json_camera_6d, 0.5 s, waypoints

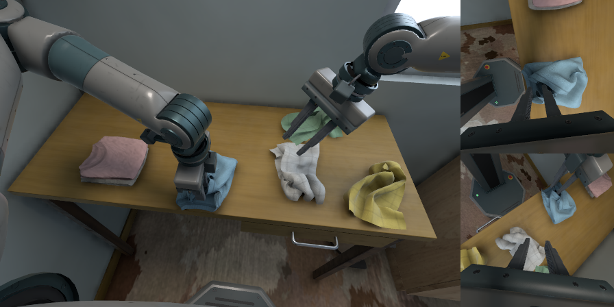R 158 -27 543, -34 54 77, -58 -76 28, 40. L -74 93 580, 0 56 83, 11 -82 56, 27. Base. Head 7 53. Camera 1414, 0 -60 -80
{"right": {"position": [0.158, -0.027, 0.543], "rotation": [-0.739, 0.358, -0.571, -0.583, -0.764, 0.276], "gripper": 0.040}, "left": {"position": [-0.074, 0.093, 0.580], "rotation": [-0.994, -0.093, 0.065, 0.114, -0.823, 0.557], "gripper": 0.027}, "base": [0.000, 0.000, 0.000], "head": [0.122, 0.920]}

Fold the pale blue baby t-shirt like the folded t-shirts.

{"right": {"position": [0.158, -0.027, 0.543], "rotation": [-0.739, 0.358, -0.572, -0.583, -0.764, 0.276], "gripper": 0.040}, "left": {"position": [-0.074, 0.075, 0.549], "rotation": [-0.994, -0.092, 0.067, 0.114, -0.810, 0.575], "gripper": 0.036}, "base": [0.000, 0.000, 0.000], "head": [0.120, 0.919]}
